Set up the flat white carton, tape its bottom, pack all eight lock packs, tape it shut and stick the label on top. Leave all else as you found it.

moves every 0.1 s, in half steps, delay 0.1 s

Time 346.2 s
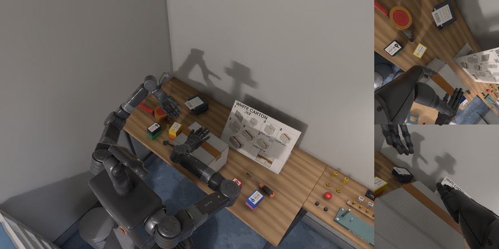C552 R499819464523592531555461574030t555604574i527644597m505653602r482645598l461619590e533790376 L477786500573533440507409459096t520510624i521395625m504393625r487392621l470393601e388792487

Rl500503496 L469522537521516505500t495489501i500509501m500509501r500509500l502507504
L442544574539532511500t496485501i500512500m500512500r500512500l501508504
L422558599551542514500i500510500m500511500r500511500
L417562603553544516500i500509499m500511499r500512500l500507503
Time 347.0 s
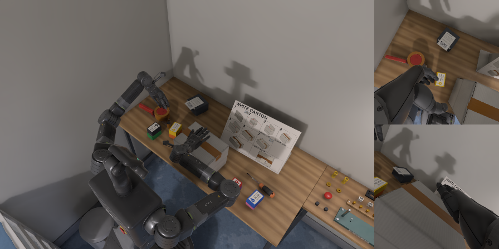C552 R499819464523592531555461574030t555604574i527644597m505653602r482645598l461620588e533790376 L453806530538572443491441420061t515495624i521420625m504419625r487418622l472413609e378787487

L419566597557542516500t500499500i500501500m500501500r500503500l500504500
L419566597557542516500t500496500i500505500m500502500l500504500
L420566595556544515500t500499500i500502500m500502500
L420566595556544515500t500495500e464506489
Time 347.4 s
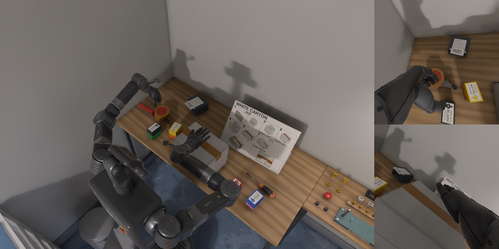C552 R499819464523592531555461574030t555604574i527644597m505653602r482645598l461621588e533790376 L437820550516592465470471409050t515488624i521424625m504423625r487422622l472420609e372788485

L418568594556544515500t500497500i500501500
L422562589553540516500t500491499i500504499m500502499
L446542558536528511500t500499500i501500500m499500500
L477516525t500499500m500499500
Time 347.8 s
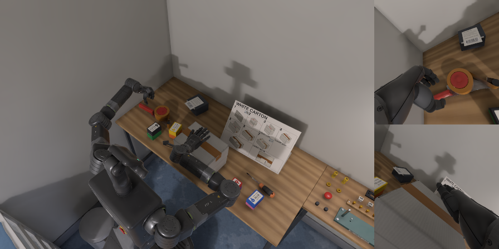C552 R499819464523592531555461574030t555604574i527644597m505653602r482645598l461621588e533789376 L421833569500600496447497415041t515481624i521427625m504425625r487423622l472421609e367790484

L498498503506502499500
L502496497i500499500
hold
L502520497
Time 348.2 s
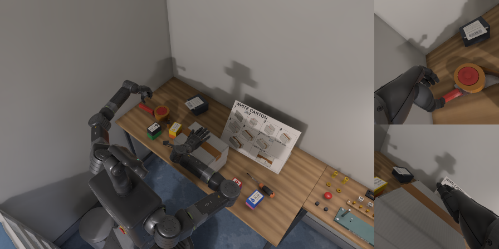C552 R499819464523592531555461574030t555604574i527644597m505653602r482645598l461621588e533789376 L419834571500600500445500417044t515482624i521424625m504423625r487423622l472421609e367790483

L502558497
L506590495500502500500
L505596496
L505586496
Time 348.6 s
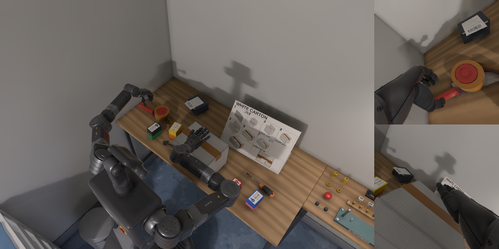C552 R499819464523592531555461574030t555604574i527644597m505653602r482645598l461621588e533789376 L420846570500600500444500417044t515482624i521424625m504423625r487423622l472421609e370796482

L502572497
L501560496
L501548496
L501534496t500495500i500505500m500505500r500505500l500505500
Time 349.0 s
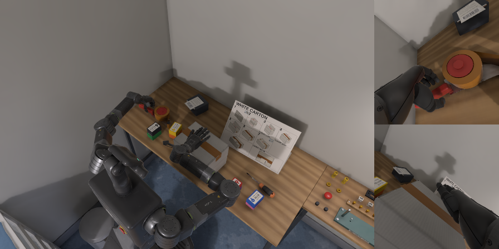C552 R499819464523592531555461574030t555604574i527644597m505653602r482645598l461621588e533789376 L421859570500600500444500417044t515482624i521424625m504423625r487423622l472421609e373800482

L501516496
L500502497i500505500m500505500r500505500l500505500
Lt500496500i500505500m500505500r500505500l500505500
Li500505500m500505500r500505500l500505500
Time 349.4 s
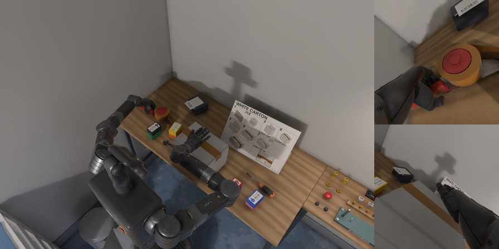C552 R499819464523592531555461574030t555604574i527644597m505653602r482645598l461621588e533789376 L420864570500600500444500417034t515478624i521430625m504429625r487428622l472427609e374802481

Lt500496500i500505500m500505500r500505500l500505500
Lt500496500i500505500m500505500r500505500l500505500
Lt500496500i500505500m500505500r500505500l500505500
Lt500496500i499500500m500505500r500505500l501505500
